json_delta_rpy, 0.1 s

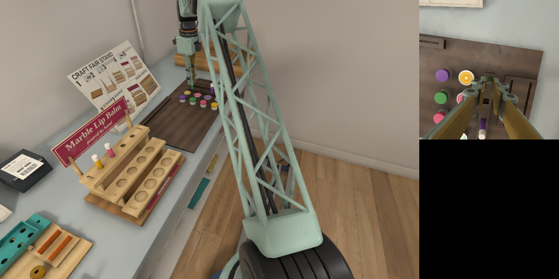R 954 -418 876, 0 0 -100, 49 -87 0, 14. Base. Head -38 44. Camera 45 160 1443, 57 -44 -70, -61 -79 0

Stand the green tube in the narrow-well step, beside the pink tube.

{"arm": {"position": {"x": 0.0, "y": 0.0, "z": 6.0}, "grip": 0.00}}
